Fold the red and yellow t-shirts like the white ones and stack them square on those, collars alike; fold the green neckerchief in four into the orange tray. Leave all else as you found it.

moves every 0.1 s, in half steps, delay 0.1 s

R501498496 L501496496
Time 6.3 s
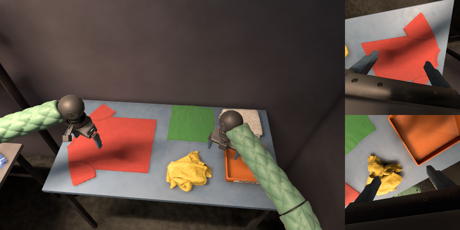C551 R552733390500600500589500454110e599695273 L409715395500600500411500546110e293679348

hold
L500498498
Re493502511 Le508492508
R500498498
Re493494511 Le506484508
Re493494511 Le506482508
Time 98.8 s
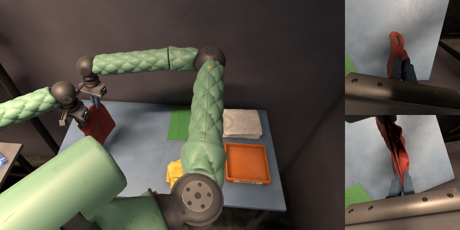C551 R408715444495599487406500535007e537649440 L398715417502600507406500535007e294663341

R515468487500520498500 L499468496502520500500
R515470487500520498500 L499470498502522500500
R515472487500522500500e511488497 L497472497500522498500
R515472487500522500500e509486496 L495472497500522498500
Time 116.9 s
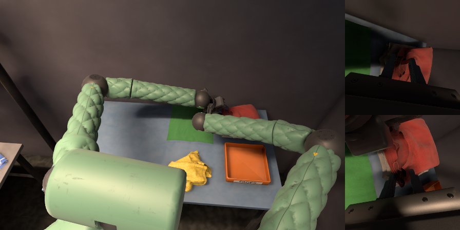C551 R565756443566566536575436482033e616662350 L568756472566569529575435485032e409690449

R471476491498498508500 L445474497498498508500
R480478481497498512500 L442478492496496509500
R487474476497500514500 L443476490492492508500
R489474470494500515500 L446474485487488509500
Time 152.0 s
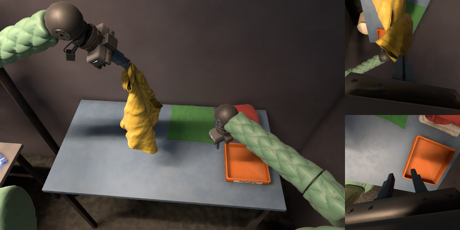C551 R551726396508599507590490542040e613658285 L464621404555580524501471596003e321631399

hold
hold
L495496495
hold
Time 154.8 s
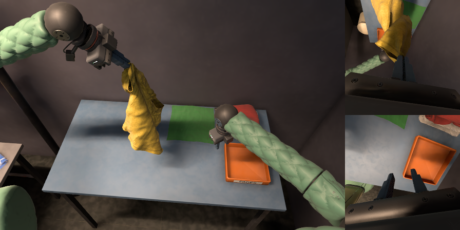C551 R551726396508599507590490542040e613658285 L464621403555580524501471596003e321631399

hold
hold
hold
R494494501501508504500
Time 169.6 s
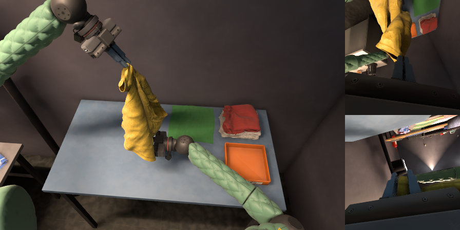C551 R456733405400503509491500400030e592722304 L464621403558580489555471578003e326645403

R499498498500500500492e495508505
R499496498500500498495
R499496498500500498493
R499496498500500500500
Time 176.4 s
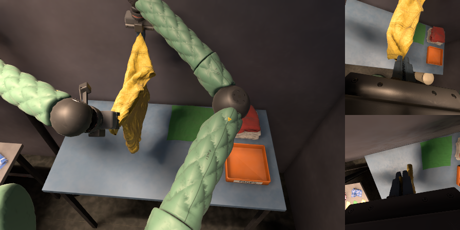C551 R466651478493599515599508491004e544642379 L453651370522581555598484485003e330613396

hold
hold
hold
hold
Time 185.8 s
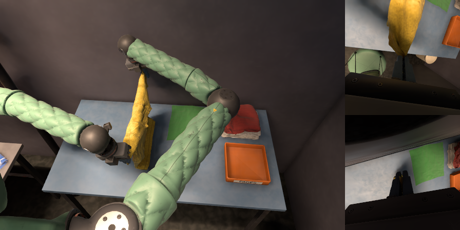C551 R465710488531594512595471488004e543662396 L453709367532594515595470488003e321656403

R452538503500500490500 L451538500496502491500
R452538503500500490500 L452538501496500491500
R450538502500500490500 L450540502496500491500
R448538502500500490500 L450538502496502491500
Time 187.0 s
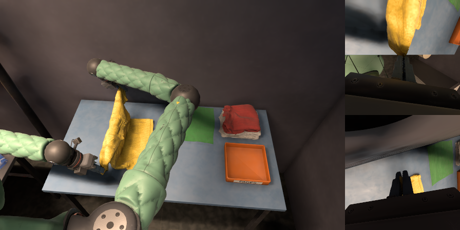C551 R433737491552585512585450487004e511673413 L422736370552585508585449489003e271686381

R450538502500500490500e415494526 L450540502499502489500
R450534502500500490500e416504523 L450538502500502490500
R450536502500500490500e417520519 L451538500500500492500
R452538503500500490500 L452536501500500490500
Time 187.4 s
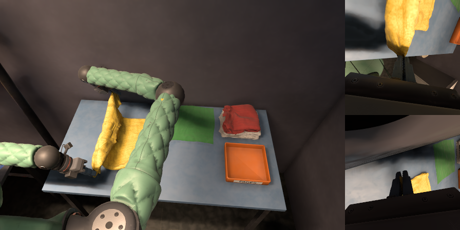C551 R422746492559580512581443487004e496672418 L411745371558581508581443488003e256692368

R453536505500500490500 L452536503500500490500
R452538503502500490500 L452536503500500490500
R450538502502500490500 L452538503500500490500e447498438
R452538503500500490500 L452538503500500490500
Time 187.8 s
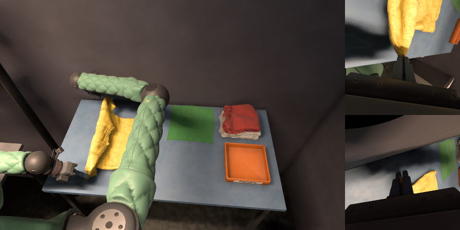C551 R411755493565575512576437486004e481678420 L400754372564576508576437488003e243695354

R452536503500500490500 L452536503500500490500
R454534501500502490500 L454534501500500490500
R465528502502500492500 L464526504502500492500
R477518501501500494500 L477518501501500494500
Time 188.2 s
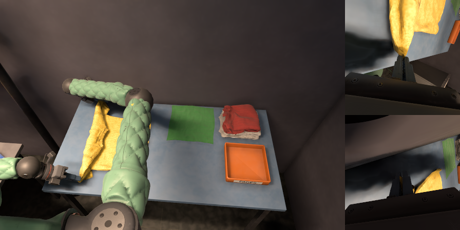C551 R401763494571570512571431486004e465683421 L389762374570571509571431487003e233695341

R492506500 L492506498
hold
L505498497
hold
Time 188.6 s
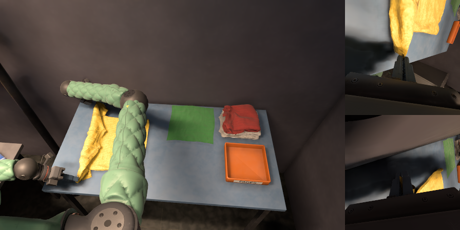C551 R399765494572568512569430485004e459686420 L387763374572569509570430487003e231695337

hold
hold
R504496499 L505498497
L507498498
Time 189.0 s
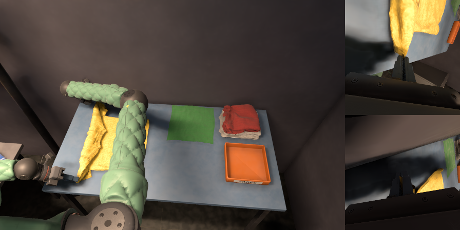C551 R398765494572569512570430485004e459686420 L387763374572569509570430487003e231695337

R504498499
R502498499
hold
hold
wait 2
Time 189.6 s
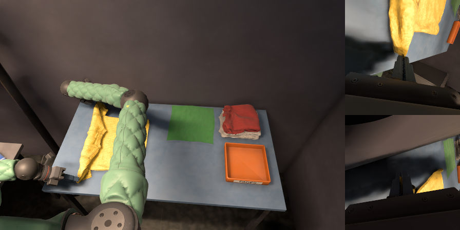C551 R399765494572569512570430485004e459686420 L387763374572569509570430487003e231695337

hold
R503500497500500498500 L504504499500500498500
R503506497499500496500 L504508499499500494500
R503510495499500496500 L504512499498502491500
R505512495499500494500 L504516501500502490500
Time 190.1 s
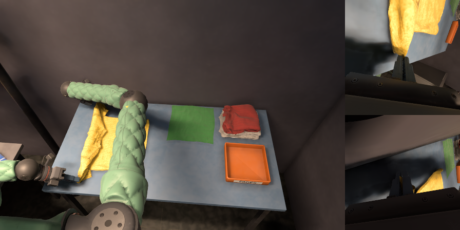C551 R399767494573567512568428486004e458686420 L388765374574567509568427487003e231696336

R507510496 L506514499500500492500
R505504495500502498510e474508498 L507508498499500494511
R507494496500502498500 L509498498
R509488496500500498520 L509490496500500500521
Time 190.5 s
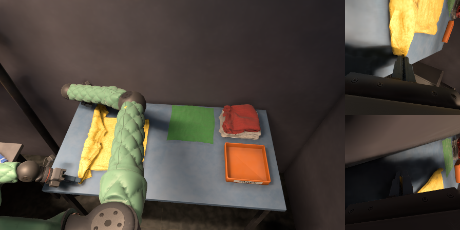C551 R400769494575565511566426485013e457687420 L388768375577563508563424487003e231697336

R511488497 L510486494
R511488497500500502504 L510488494500500500504
R507490498 L509492496
R502492499 L505494497
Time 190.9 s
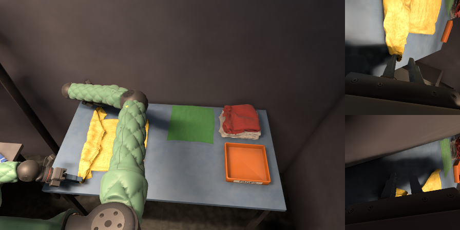C551 R402767493575565511566426485028e459686420 L390765374578563508563424487028e231698336

R487490501 L489492493501500502500
R474484506501500502500 L474488489502498507500
R459474506502498509500 L461480490505498512500
R457466506501498515504 L458474494506498518504
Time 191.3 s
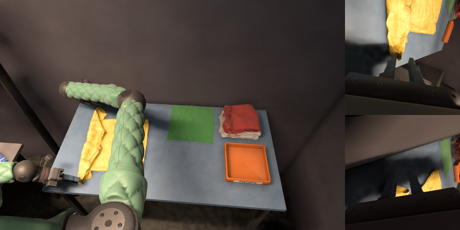C551 R397765494574566512567427485028e457685420 L386764373576565509566426487028e229696334

R471460501499498520500 L471466499504496524500
R489460493500498525507 L490464506503496530507
R504462483497500528500e549486502 L506462518501498531500
R508464475495500530503e553492501 L514464526501498531503
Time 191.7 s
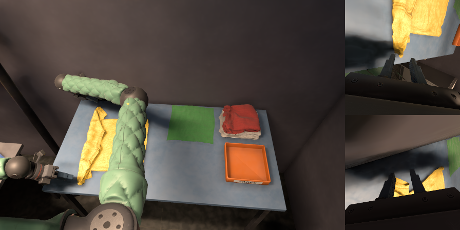C551 R392757494563577513578439486035e460682421 L380757374562577513578439486035e227690334

R508464469494500532500e560498498 L515464531501498531500
R507468465492500531500e559504496 L515468532499498529500
R509474463492502531500 L516474535499498529500
R510480461492502531500 L518480537499498529500
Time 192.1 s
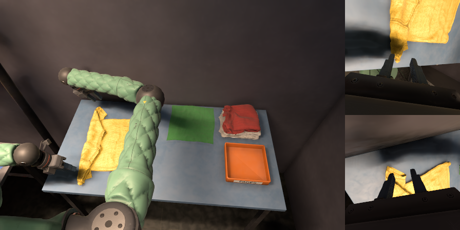C551 R393750488543590509590458489038e476679421 L383750381544589514590458488038e236682350

R514490460492500531500 L521488538501498529500
R517496457492500531503 L525494539501498531503
R523500456493502529500 L531500541499498529500
R526502453491502529500 L535502544499498529500
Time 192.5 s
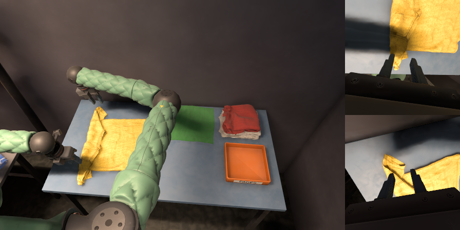C551 R396748479522598504597479490039e493683417 L388748390523596514597479489038e250675367

R528504451491500527500e566528475 L535504542500498527500e588474569
R528506451492500525500e562526474 L536506540500498525500
R522506462494500517500 L528506529500498516500
R512504476495500511500 L518504519500500510500
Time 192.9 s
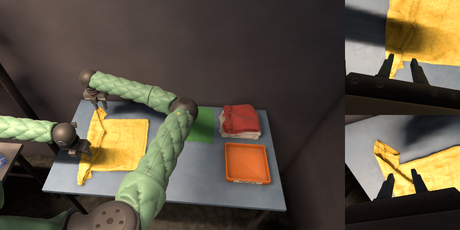C551 R402750470503600498599497490041e510688411 L395750399504599514599497490041e269669382

R503500486 L506502508501500504500
hold
hold
hold
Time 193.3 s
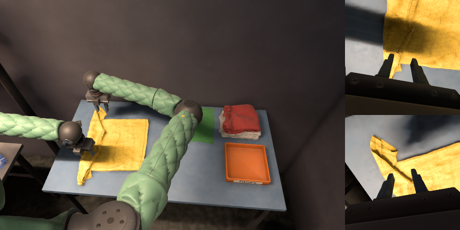C551 R403751468500600496600500490041e514690409 L397751401501599514600500491041e274669385

hold
hold
R499498498 L498498500
R497498497 L496498499
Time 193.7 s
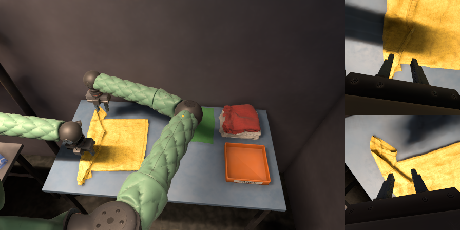C551 R403751468500600496600500490041e514690409 L397751401502599514600500491041e274669386

hold
hold
hold
R491504494502494500500 L497504497496502501500
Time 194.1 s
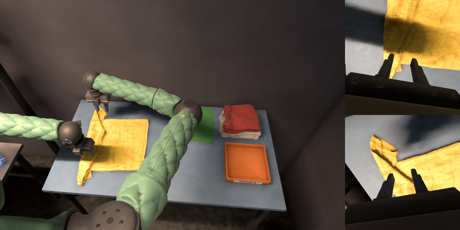C551 R403751467500600496600500490041e514690409 L397751401502599514600500491041e274669385

R483514492502488500500 L497514497493504502500
R478522488502482499500 L497522497489506501500
R474528487504478499500 L495528497489506501500
R474532487504478501500 L495532495489506501500
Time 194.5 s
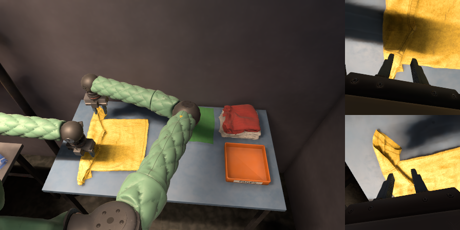C551 R399755466500600498600500501041e512692409 L396755401501600508599500487041e274670386

R478534488502482500500 L497534495490504500500
R484534490502486500500 L499534498492504500500
R485538492502490500500e477518503 L499538496494504501500
R493538496 L499540498
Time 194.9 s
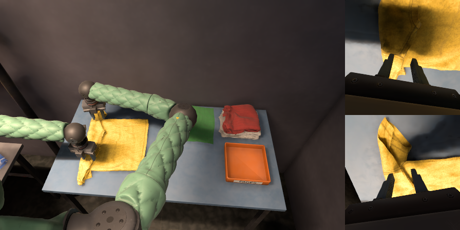C551 R395763464500600500599500513041e509696409 L396763401500600501599500484041e275675385

R499538498 L499540498
R500530498 L499530496
R499518498 L500518498
L500508500
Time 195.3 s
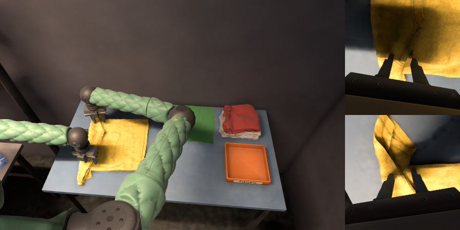C551 R394771464500600500599500514041e508699409 L395771401500600500599500483041e276680385

R500500498
L499498498
hold
R499496498500498500494 L499498498500500500496
R500496498
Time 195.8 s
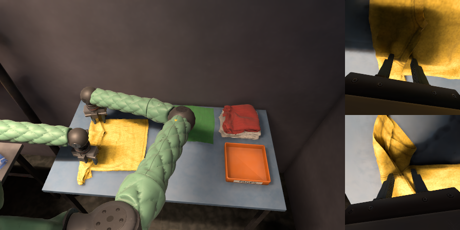C551 R395772464500600500599500514041e507699409 L395772401500600500599500483041e276681385

L500498498
hold
R499498498500500498496 L500498498500500500495
R500498498
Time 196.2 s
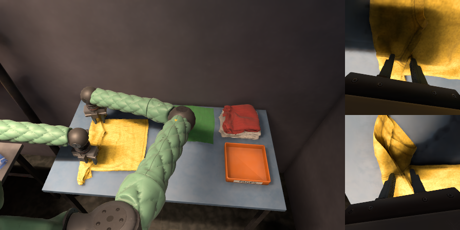C551 R395772464500600500599500515031e508699409 L395772401500600500599500483032e276681385

L500498498
hold
R500496498500500500494 L501498496500500500492
hold
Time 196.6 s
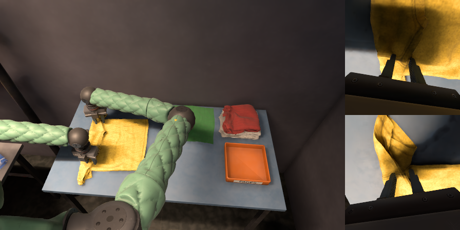C551 R395772464500600500599500515025e507699409 L396772401500600500599500483024e276681385

R500498498 L500498498500500498503
hold
hold
R499496498500500500496 L500498498500500500495
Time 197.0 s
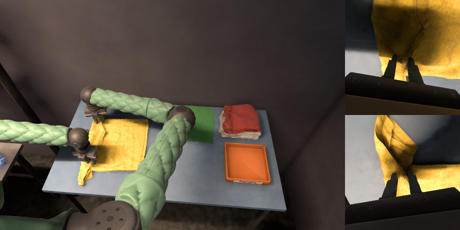C551 R395772464500600500599500515025e508699409 L396772401500600500599500483027e276681385

R500496498
hold
R500498498
R500498498502500500494 L501498496500500500495
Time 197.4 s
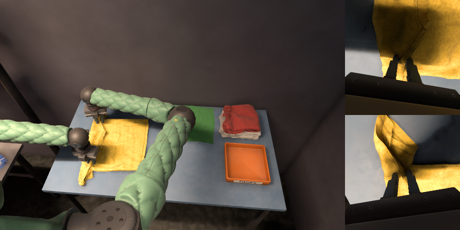C551 R395772464500600500599500515021e508699409 L396772401500600500599500483021e276681385

hold
hold
R500498498500500500495 L500498498500500500494
hold
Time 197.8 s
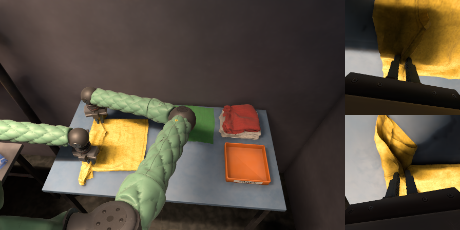C551 R395772464500600500599500515010e508699409 L396772401500600500599500483010e276681385

hold
R500496498500500500495 L500498498500500500495
R500496498500500500495 L500498498500500500495
hold
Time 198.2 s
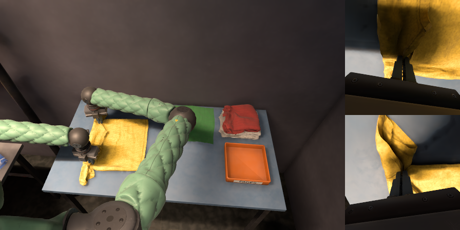C551 R396772464500600500599500515003e508699408 L396772401500600500599500483004e277681386

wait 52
R502488499500502500500 L500488498502500500500
R504474499498504500500 L501474496502498499500
R507462498498506500500 L501460496502498499500
R505456497498508500500 L499452498e495470503
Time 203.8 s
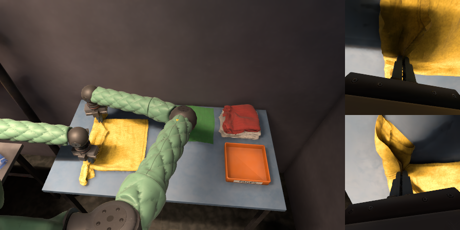C551 R396769464500600499599500513003e509699408 L396768400500600501599500484004e276680386

R505454497498508500500e496482507 L499450498502498500500e497470503
R506454499496508499500 L499450496504498501500
R506454499496506499500 L499450498
R507456498498508500500 L499450496502498499500
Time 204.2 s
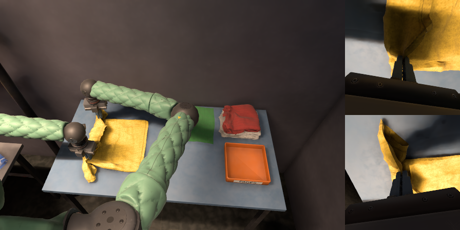C551 R398759464500600497600500507003e511694409 L396758400500600503599500485004e275673386

R508452500498508500500 L500448498502498499500
R506454499498506501500 L499452498502498500500
R505466497498506500500 L499462496
R503478497498504500500 L499474496502500500500
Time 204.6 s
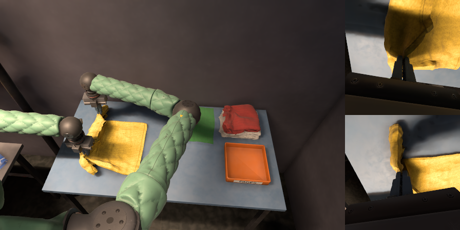C551 R400750465499600496600501502003e513691409 L396748400500600504599500487004e274668386

R500486498
hold
L499498498
hold
hold
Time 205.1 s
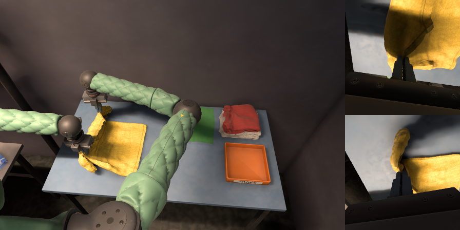C551 R400749464499600495600501501003e513690409 L396746400500600505599501487004e274666386

hold
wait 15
R495500497 L498512500
R491504496 L496528499
R487506495498500500500 L492540498
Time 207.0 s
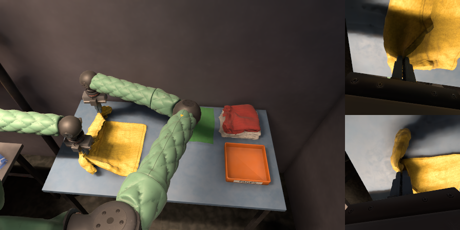C551 R399749464499600495600501501003e513690409 L396748400500600505599501487004e274666386

R485508494 L490548500
R483508494498500500500e475506508 L490554500498500500500e498536493
R483508494498500500500 L490554500e499532496
R485506494498500501500 L492552500e499532496
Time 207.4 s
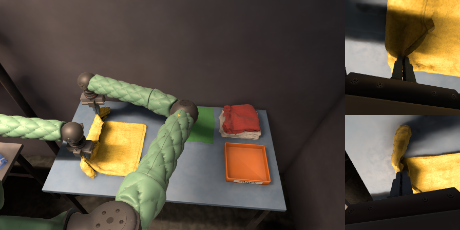C551 R396751464500600493600500501003e510691410 L394759401500600504599500487004e273673385

R485508494 L492552500e499532496
R489506495498500500500 L492540498
R493504496 L496524499500500500516
R497500497
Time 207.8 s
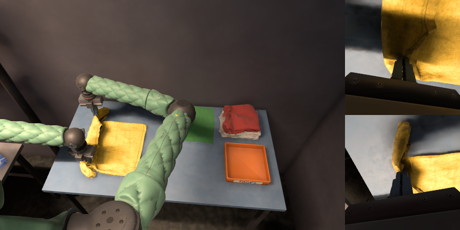C551 R394753463499600491600501501003e507692411 L393769401500600504599500487004e273678384

L499500498500500500530
L499494498
L499492498500500500510
L500492498
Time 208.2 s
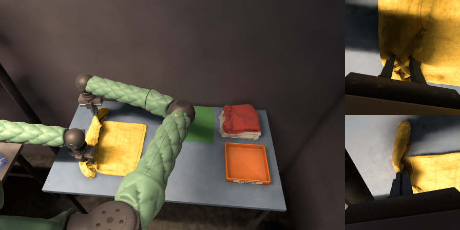C551 R394754463499600491600501501003e507692411 L393770401500600504599500487034e273679384

L500494498
L500492498
L499490498
hold
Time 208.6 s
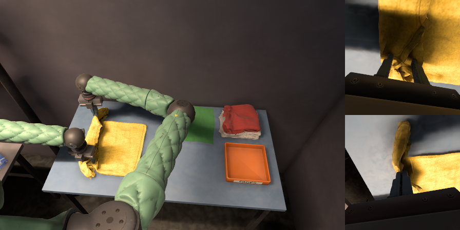C551 R394754463499600491600501501003e507692411 L393769401500600504599500487044e273678384

hold
hold
L500494500
L500490502500502500500
L501488504500504500500
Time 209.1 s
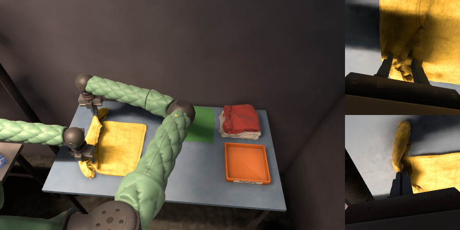C551 R394754463499600491600501501003e507692411 L393768401500600504599500487044e273678384

L501488506500506500500
L501492506500510498500
L502496509500512498500
L502500509500512498500
